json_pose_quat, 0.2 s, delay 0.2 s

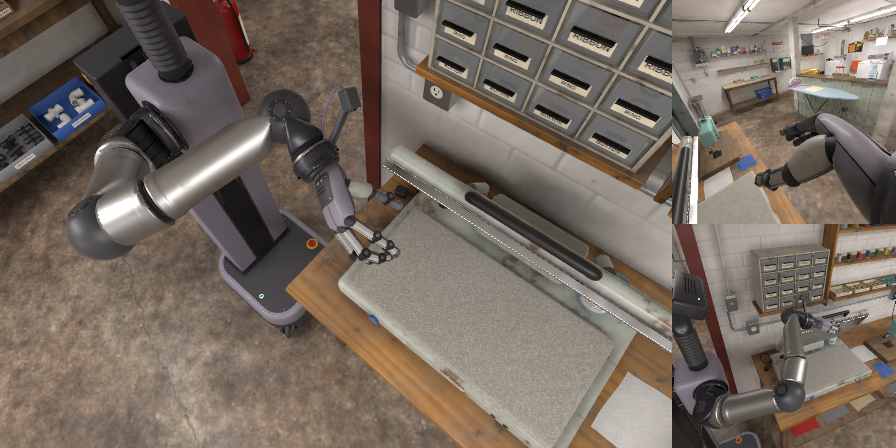R 592 -26 559, 72 42 -55, 53 -85 6, 61, tips 13 4 106, 17 77 107, 3 78 106, -10 79 102. Camera 738 -230 1049, -37 29 -88, 74 67 -9
{"arm": {"position": [0.592, -0.026, 0.559], "rotation": [0.108, -0.841, -0.256, -0.464], "gripper": 0.061, "thumb": [0.013, 0.004, 0.106], "index": [0.017, 0.077, 0.107], "middle": [0.003, 0.078, 0.106], "ring": [-0.010, 0.079, 0.102]}}

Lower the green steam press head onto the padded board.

{"arm": {"position": [0.637, 0.073, 0.526], "rotation": [0.145, -0.865, -0.249, -0.411], "gripper": 0.054, "thumb": [0.013, 0.004, 0.105], "index": [0.017, 0.079, 0.106], "middle": [0.003, 0.076, 0.105], "ring": [-0.010, 0.076, 0.102]}}
